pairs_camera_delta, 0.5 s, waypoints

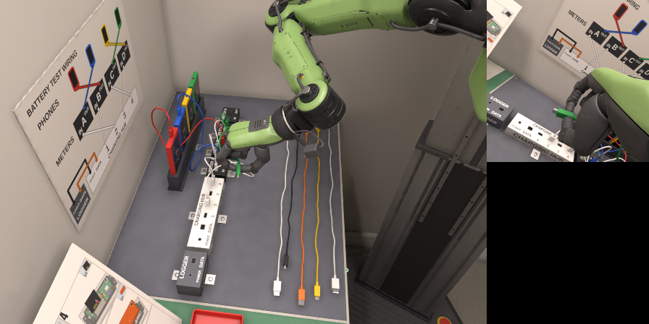R -13 17 817, -23 67 71, -97 -24 -9, 0, tips 18 37 106, 21 55 108, 7 45 62, -10 43 55. Base. Camera 824, 0 -69 -73

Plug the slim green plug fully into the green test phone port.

position x=+0 y=-65 z=-68 rotation rx=-0.1 ry=+0.3 rz=-0.4 thumb thumb_x=+1 thumb_y=+9 thumb_z=-5 index index_x=+0 index_y=-9 index_z=-5 middle middle_x=+0 middle_y=+0 middle_z=+0 ring ring_x=+0 ring_y=-1 ring_z=+0 | base forward=+0 left=+0 turn_left=+0.0
